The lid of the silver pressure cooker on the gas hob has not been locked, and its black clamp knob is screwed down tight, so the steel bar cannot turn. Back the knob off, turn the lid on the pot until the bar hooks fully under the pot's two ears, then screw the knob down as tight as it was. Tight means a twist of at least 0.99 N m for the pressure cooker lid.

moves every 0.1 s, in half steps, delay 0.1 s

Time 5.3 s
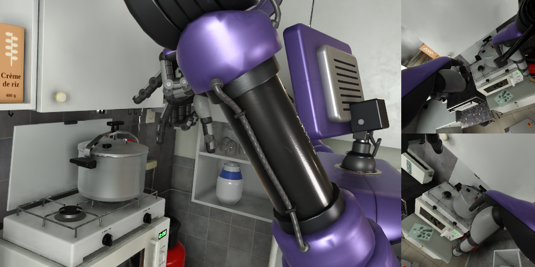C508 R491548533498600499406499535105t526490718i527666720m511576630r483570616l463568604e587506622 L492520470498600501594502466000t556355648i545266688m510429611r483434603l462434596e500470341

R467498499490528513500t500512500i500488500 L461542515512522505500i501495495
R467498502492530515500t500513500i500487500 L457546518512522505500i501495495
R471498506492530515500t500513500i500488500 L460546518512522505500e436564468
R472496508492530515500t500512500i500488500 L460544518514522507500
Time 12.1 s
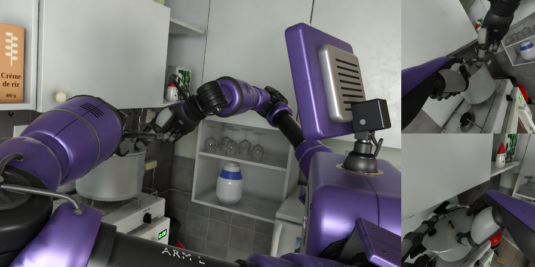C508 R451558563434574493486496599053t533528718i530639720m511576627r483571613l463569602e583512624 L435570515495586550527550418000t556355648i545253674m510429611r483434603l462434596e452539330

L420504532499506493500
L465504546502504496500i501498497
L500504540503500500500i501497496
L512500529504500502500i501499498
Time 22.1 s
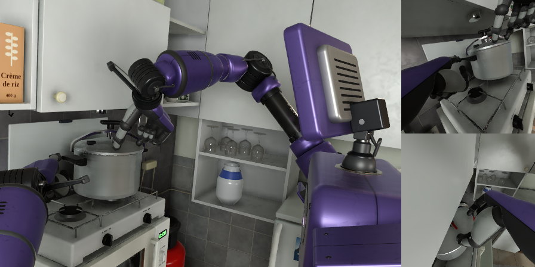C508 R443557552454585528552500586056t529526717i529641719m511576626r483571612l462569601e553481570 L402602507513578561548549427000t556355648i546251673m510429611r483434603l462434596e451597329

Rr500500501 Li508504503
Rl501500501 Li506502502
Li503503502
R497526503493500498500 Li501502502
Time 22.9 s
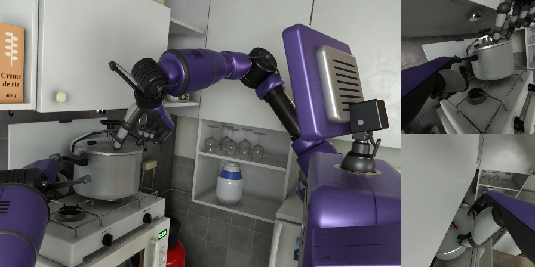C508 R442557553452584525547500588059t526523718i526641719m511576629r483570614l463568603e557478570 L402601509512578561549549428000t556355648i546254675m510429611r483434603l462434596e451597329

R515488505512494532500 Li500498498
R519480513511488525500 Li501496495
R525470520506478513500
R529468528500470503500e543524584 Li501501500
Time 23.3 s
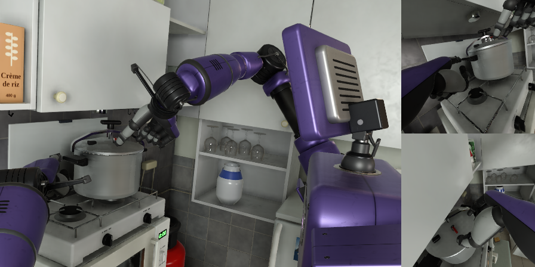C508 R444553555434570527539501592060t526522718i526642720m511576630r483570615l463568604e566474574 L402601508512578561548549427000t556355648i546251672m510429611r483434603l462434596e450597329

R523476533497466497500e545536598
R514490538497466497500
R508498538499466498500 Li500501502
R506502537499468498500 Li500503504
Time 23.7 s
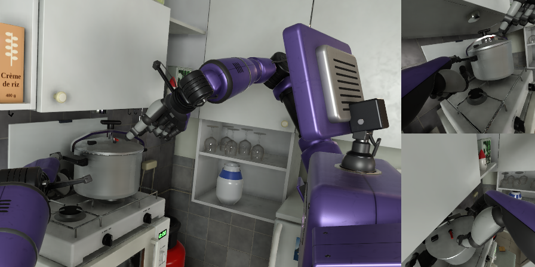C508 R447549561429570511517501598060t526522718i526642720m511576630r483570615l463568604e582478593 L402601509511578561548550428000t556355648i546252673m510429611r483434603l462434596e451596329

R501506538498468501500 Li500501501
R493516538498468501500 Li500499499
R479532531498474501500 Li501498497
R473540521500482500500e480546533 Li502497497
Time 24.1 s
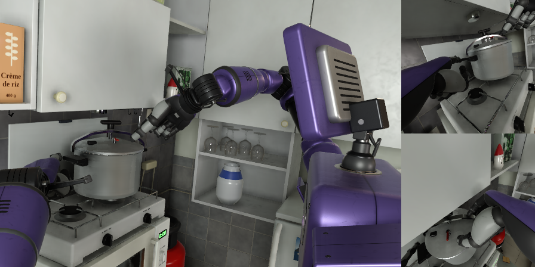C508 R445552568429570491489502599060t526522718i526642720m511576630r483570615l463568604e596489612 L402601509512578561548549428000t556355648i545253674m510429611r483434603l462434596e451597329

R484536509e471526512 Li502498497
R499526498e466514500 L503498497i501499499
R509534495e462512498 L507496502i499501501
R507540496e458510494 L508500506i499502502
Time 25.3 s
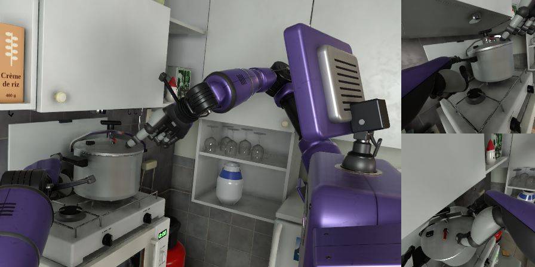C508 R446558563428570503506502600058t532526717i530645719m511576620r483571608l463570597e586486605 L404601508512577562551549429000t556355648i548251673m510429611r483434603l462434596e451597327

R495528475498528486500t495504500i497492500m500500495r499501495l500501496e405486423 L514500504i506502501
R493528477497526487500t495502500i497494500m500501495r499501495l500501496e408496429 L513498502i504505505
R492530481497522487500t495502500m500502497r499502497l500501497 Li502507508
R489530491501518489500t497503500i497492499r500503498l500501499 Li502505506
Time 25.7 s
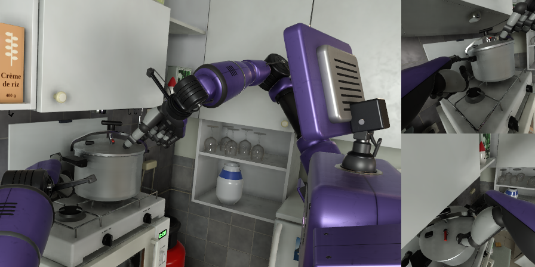C508 R447557558434574512522503598058t529526717i530645720m511577613r483571602l462571592e577480593 L405601507513578562552548429000t556355648i547250670m510429611r483434603l462434596e451597327

R489532496t497504500m500501499 Li503504506
R492532499502508493500t497506500i498490499m500501498r499502498l500501499 Li505505506
Li507509510
Rm500501498r499501498l501501498 Li511502501
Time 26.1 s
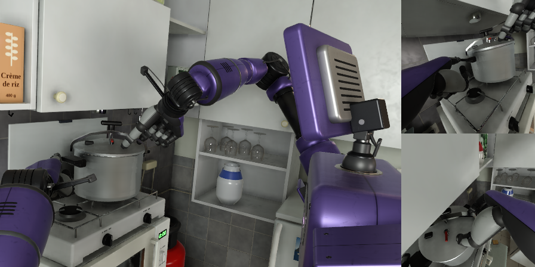C508 R446557557436575514526504597060t530525717i529645719m511578612r482574600l461573591e573479589 L404601507512577562552549430000t556355648i543251672m510429611r483434603l462434596e451596327

Ri497491500r500501498l501500499 Li512496495
Li512496495
Rt496505500 Li512496495
Rt496506500i498490500 Li511497495
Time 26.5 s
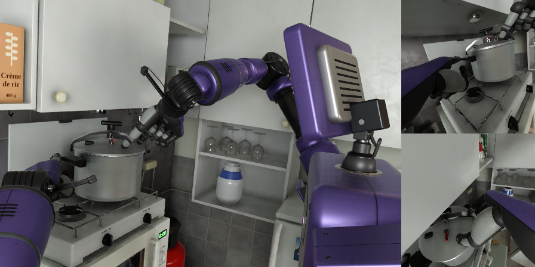C508 R446557557436575514526503597061t531525717i529645720m511579610r482575598l461573589e573479589 L405602507512577562552548430000t556355648i546247668m510429611r483434603l462434596e451597327

Rt496507500i498489499 Li511497495
L512492505i510501501
R498522507502500496500t496505500i498491500m500499502r500500502l501499502 Li509505505
R499508514502490496500t495500500i497496500m500498509r500495505l501500505 Li509506507
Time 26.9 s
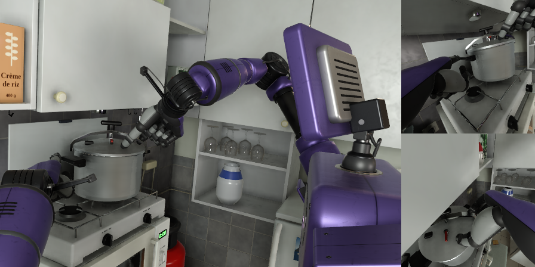C508 R446557558436575515526503597061t531525717i529645719m511579610r482575598l461573589e573479588 L405602507513578561552547429000t556355648i547244664m510429611r483434603l462434596e451596327

R498502525502480496500t495494500i498500500m500495515r500497510l502497511 L510494494i508507508
R499500533500470497500t495493500i499501500m500498514r500498508l501497507 L504496480i505509510
R499500530500464503500t497492500i500502500m500500510r500499505l500499504 L496492461i501505506
R497496521501464510500t497494500i500502500r500500504l500499503 L490490448i494500500
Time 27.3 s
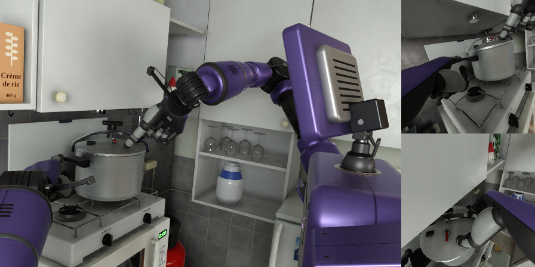C508 R445556562436576503507502600064t527519718i526645719m511575626r483571608l462570599e581483598 L404601504512578562550549428000t556355648i553254676m510429611r483434603l462434596e452597325

R498502510500476513500t499498500i500502500r500500504l500500503e519540550 L492472451498504504500i492495494
R501514502t500501500i500501500r500500504l501500503 L503452461497506505500i496495494
R503522495r500500504l501499502 L522430473493508511500i500495495
R506528495499502498500i499499500 L537418484490510516500i501495495
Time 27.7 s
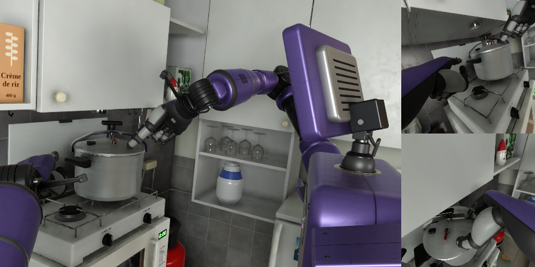C508 R444557564431572494492501600069t526517718i527648719m511576630r483570613l462570603e590489610 L404594495510579561545551427000t556355648i545253675m510429611r483434603l462434596e453595318

R504536499t500502500l501499501 L546416498489512518500i501496495
R504542502t497505500i498494500m500500498r500500498l501500499 L546426505490512516500i500499498e484478546
R503544500t497509500i498490500m500499494r500500495l501501496 L528458505492508509500i500498497e488508547
Rt495510500i497489500r500500495 Li501496494
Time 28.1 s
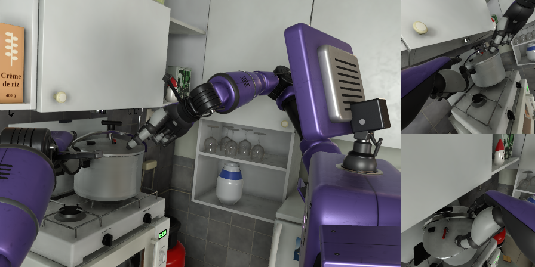C508 R445558563429570495492499600068t533518718i531648720m511576628r483570614l463569603e590490610 L413578493504583555533551421000t556355648i546252674m510429611r483434603l462434596e451586320

Rt494511500m500500494r500500495l501501496 Li501495495
Ri496487499m500500494r500501495l501501496 Li501495495
Rt493511499m500500494r500501495l501501496 L500498503
Rm500500495r500501495l500501496 Li500502502
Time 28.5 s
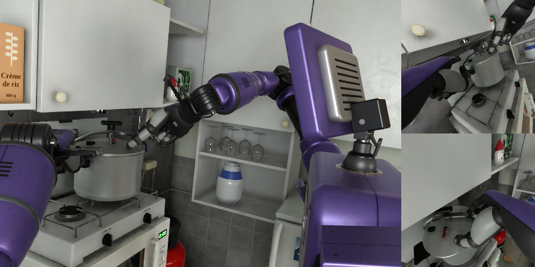C508 R446558563429570495492499600067t534518718i531649720m511575620r483571607l463570597e590490611 L412578493505584554533550420000t556355648i547247668m510429611r483434603l462434596e451587322

Rt493510499m500500495r499501495l500501496 Li500499499
Rt493509500i496489500m500501495r499501495l500501496 L497500505i500496495e496498514
Rt493508500i496490500m500501496r499501496l500501496 L497500505i500496495
Rt493507500i496491500m500502497r500502497l500501497
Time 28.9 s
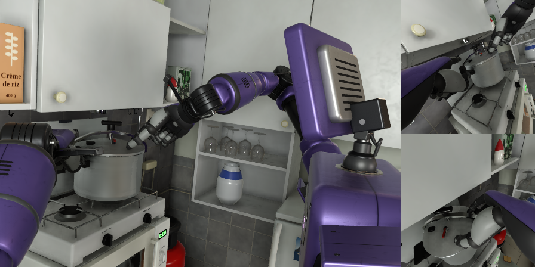C508 R446558563429570495492499600068t534518718i531649720m511576613r483571601l462572592e590490611 L412578494505584554533550420000t556355648i547247668m510429611r483434603l462434596e451586322

Ri496490500m500502498r500502498
Rt493508500m500502498r500503498 Li500498497
Rt493509500i496489500 L503500503
R497538503r499502499 L517492517500500503500
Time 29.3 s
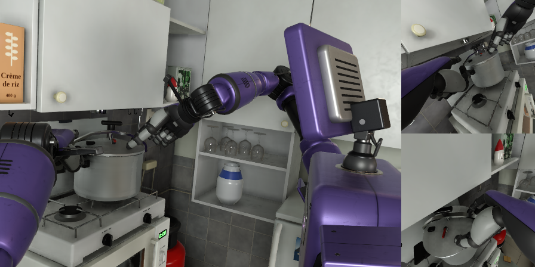C508 R446558563429570495492499600069t534519718i531649720m511579610r483574598l462573589e590490611 L412578494505584554533550420000t556355648i546249671m510429611r483434603l462434596e451585322

R495536504t493510499i496488499 L537484534497500505500i501496495
Rt493510499i496487499 L556476552497500508500
Rt493511499 L564472566495498510500
R497534503t493510500i496488500 L557478575495498510500i500500499
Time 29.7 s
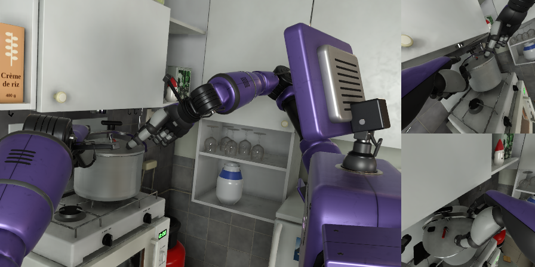C508 R445558563429570495492499600069t534518718i531648719m511579609r482575598l462573589e590490611 L421575501502585553531550419000t556355648i547247668m510429611r483434603l462434596e449582326

Rt493509500i496490500 L544484579
Rt493507500i496492500 L521494574500502503500i500498498
L501500565
Rt493508500i496491500 L483502551
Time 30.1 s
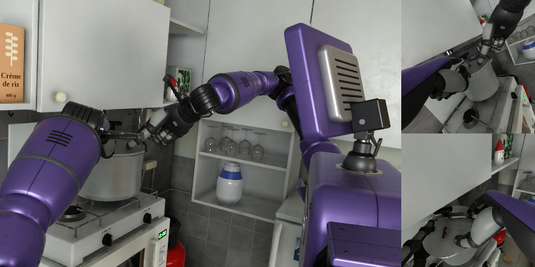C508 R446558563429570495492499600069t534518718i531648720m511579609r482575598l462573589e590490610 L427572517498587550530548417000t556355648i547249671m510429611r483434603l462434596e446575340

L477500538503500500500i500498498
Rt493509499 L478500527
Ri496489500 L481500521i500497496
Rt493504499i496491499 L486500520500500500500i499498497
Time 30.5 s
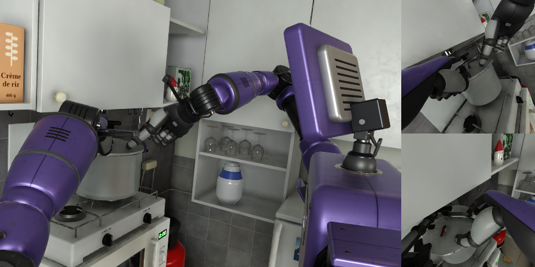C508 R445558563429570496493498600064t533523718i531648720m511579609r482575598l462573589e590489610 L423572524499586550529549417000t556355648i547248669m510429611r483434603l462434596e446575349

Rt493500500i495493500m500500501 L491500523i499499498
Rt493499500i495494500m500499503r500499502l501499502 L494500526i499501500
Rt494498500i496495500m500499505r500499504l501498504 L496502530i499506507
Rt494497500i496496500m500499507r500498506l501498505 L499502530i500510511
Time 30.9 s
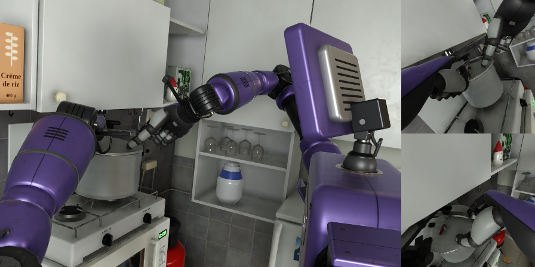C508 R446558564429570497493497600063t532523718i530648720m511578612r482574599l462572590e589489610 L421571529499585552528550418000t556355648i546249669m510429611r483434603l462434596e445575352

Rm500499507r500498506l501498505 L502506533493500498500i501507509
Rt494496500m500499506r500498505l501499505 L507508533i503508509
Ri497496500m500499505r500499505l501499504 L513512534i504507507
Rm500500505r500499504l501499503 L511512525i507503503
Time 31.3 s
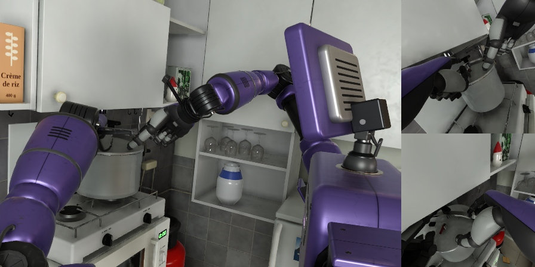C508 R446558564429571498494497600065t531522718i529650720m511576620r483572607l462570597e589489609 L422570534500584554529552420000t556355648i543254676m510429611r483434603l462434596e445575356

Rm500500504r500500503l501499503 Li510500499
Rt495499500i497493500 L503512510i511498496
Rt496500500i498492500m500500499r500500499l501501499 L503510510487506503500i512497495
Rt496501500i498491500m500500496r500501497l501501497 Li510497496
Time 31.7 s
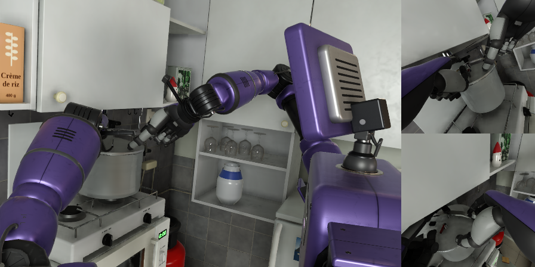C508 R446558564429571498495497600066t530522718i529651719m511576625r483571611l463569600e589488609 L422571535500584554531551420000t556355648i547252673m510429611r483434603l462434596e445575358

Rm500500495r500501496l501501496 Li508499499
Rt496501500m500500496r500501496l500501497 Li506503503
Rt496500500 Li505505506
Ri498492500r499500499 Li503504506
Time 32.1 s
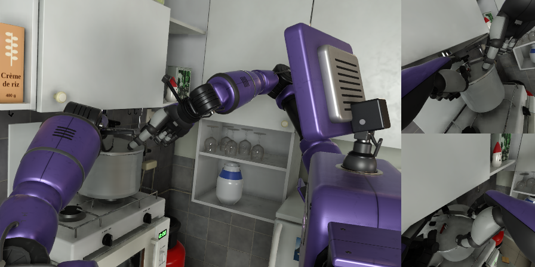C508 R446558564430571498495497600066t530521718i529651719m511576619r483572606l462570596e589488609 L422571535500585553531550420000t556355648i548251671m510429611r483434603l462434596e445575358

R490528498t496499500m500500501r499500501l501500501 L500504506i502504506
R490514498t496497500i498495500m500500505r500499503l501500503 L490504503493506504500i502506506
R487502503490504495500t496494500i498497500m500500509r500500503l501498507 L481504503i503498498
R481490511490520498500i498499501m500500509r500500503l501498507e446494467 L483506504i502495495
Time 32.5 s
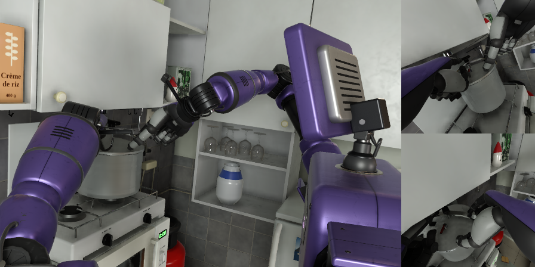C508 R446558564430571498495497600067t529520718i528651719m511576621r482572607l462570597e589488609 L421571535500584554530551420000t556355648i547255677m510429611r483434603l462434596e445575358

R479492513492524499500t499496500r500500504e441492461 L490508503i498495495
R488504508 L497502505i495495494
R500516503r500500504 L504500505i493496494
R506524500r500499503 L508498506i497497496
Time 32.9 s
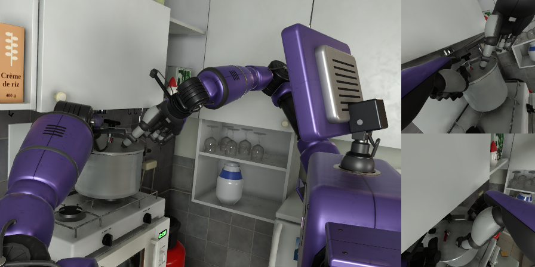C508 R442557566431572504507501600072t526515718i526650720m511576630r483572612l463568604e584485603 L418572536501586552528549418000t556355648i546249670m510429611r483434603l462434596e446574360

R504528499499500498500t499501500i499501499r500499503 L505500506i502498497
R503532497t498505500i499498500m500500498r500499500l500500499 L501502504i507496495
R502534499t496508500i498493500m500499494r500500495l501500495 L505502506499502498500i510496495
R500532503i498493500l501501495 L509500508i511497495
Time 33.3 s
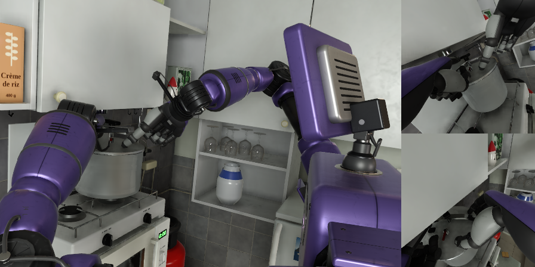C508 R443557566430571505507500600072t531515718i529651719m511576629r483570615l463568604e583486604 L419572537500586551529549418000t556355648i545248669m510429611r483434603l462434596e446573362

Rt494505500i497494500m500500494r500500495l502501496 L511498509i511497495
Rt494504500m500500494r500501495l501501496 L509498511498504504500
Rt494503500i497495500m500500494r500501495l500501496 L509498513498506504500i507496495
Ri497495500m500501496l500501497 L510496515i504496494
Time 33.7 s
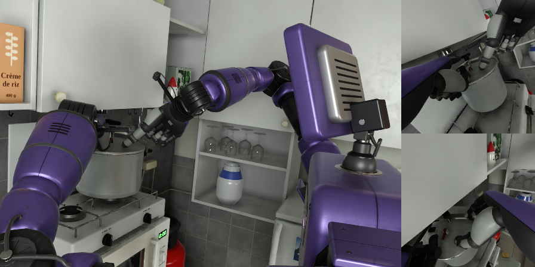C508 R444557567430571506508500600071t533516718i529651720m511576620r483571607l463570597e583486603 L419572538501586551530548418000t556355648i549247667m510429611r483434603l462434596e446573362

Rt494502500i498495500r499502498 L510496515498508504500i502496495
Ri498496500m500501501r499501500 L510496512i499502502
Rm500500502l500500501 L508496509i498504505
Rt494501500m500500502r500500502 L507496508i499499498
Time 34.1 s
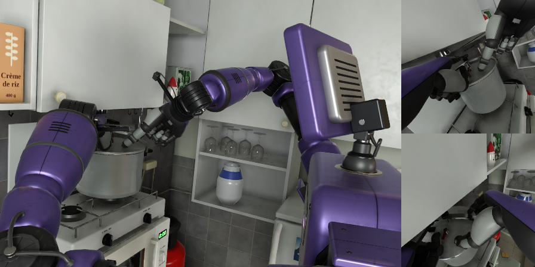C508 R444557567430571506508500600072t533516718i529652719m511577618r483572605l463570595e583486603 L420572540502586551529548417000t556355648i545248669m510429611r483434603l462434596e446573365

Rm500500502l501500502 Li502496495
Ri497496500m500500502r500500502l501499502 Li506496495
Rm500500502 Li510496495
R494524500i497497500m500500502r500500501 L499502493i512497495
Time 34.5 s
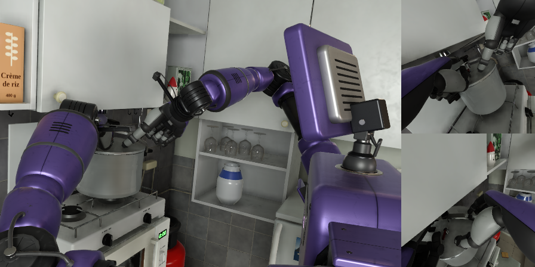C508 R444558567430571506508500600072t533516718i529652719m511577620r483572607l462570597e583486603 L420572540502586551528549417000t556355648i543248669m510429611r483434603l462434596e446573365

R494510500t493498500i497498500m500499504r500500504l501500503 L495500475500500503500i512497495
R495500504495496497500t494496500i498500500m500499507l500500503 L502498459501500502500i509499498
R501498510496490501500i499501500m500500507r500500504l500500503 L520498446i500504505
R506496516497486505500t496496499i499502500r500500504l500500503 L533498446i492505507
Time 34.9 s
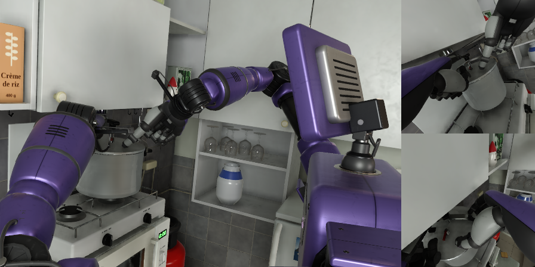C508 R443557567431572505507500600072t529515718i527651719m511576625r483572611l462569600e584486604 L419572536501586552529549418000t556355648i556245664m510429611r483434603l462434596e446574359

R510492521497486508500 L541500449i492505506
R507494520498486507500t500499500r500499503l501499502e516530537 L556500457499504498500i494504504
R499500517500482503500 L578502468i497503503
R498508510498484501500l501499501 L588502501497504497500
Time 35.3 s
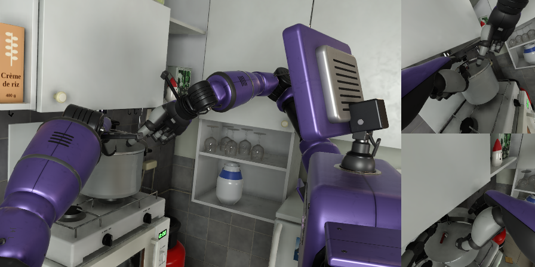C508 R443556571428569495495502600077t526511717i526653719m511576630r483571615l462569604e592491612 L429572524501584554529551419000t556355648i547252673m510429611r483434603l462434596e446577347

R504516507i500499500 L584500549
R507520505 L557504572496506495500
R504526499 L515504561
R502530496t498502500 L480502533
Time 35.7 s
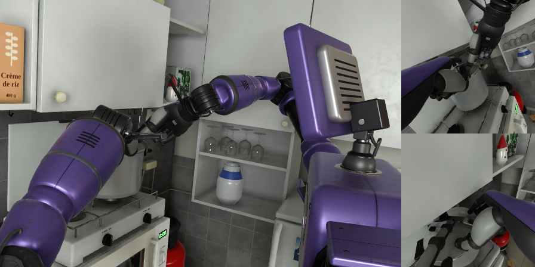C508 R443557572427568491489501599078t529509718i528652719m511576630r483570616l463568604e595495617 L444572533503585553528550418000t556355648i546253674m510429611r483434603l462434596e445576353

R500530494 L472498511503502497500
R499532498t495502500 L476498500
Rt493502499i496499500 L476500494504500499500
Rt491502499i495499500 L480500489
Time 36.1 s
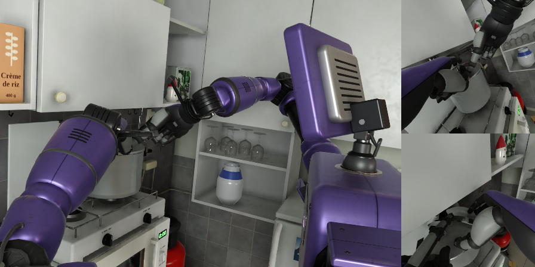C508 R444558571426567491489500599078t532511718i529653719m511576630r483570616l463568604e596496618 L439572535505585552527549417000t556355648i547253674m510429611r483434603l462434596e446575358

Rt490502499 L481500484i497499499
Rt489503500i494499500 L483500483i493498498
Rt489503500i494499500 L484500485i489498499
Rt488504500i494499500 L484500487i489499499
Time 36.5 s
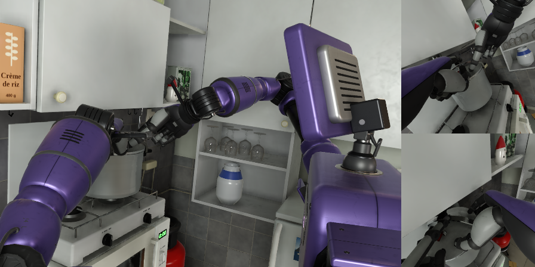C508 R444558571426566492489500599078t531510717i529653720m511576630r483570616l463568604e595496618 L436573533504585552525550417000t556355648i549253674m510429611r483434603l462434596e445576355

Rt487504500i493499500 L482500489i490500500
Rt487504500 L481500490i493499498
Rt491504500i496500499 L481500490i495498497
Rt496507500i499496500m500500498r500500498l500500498 L478500490i497497495
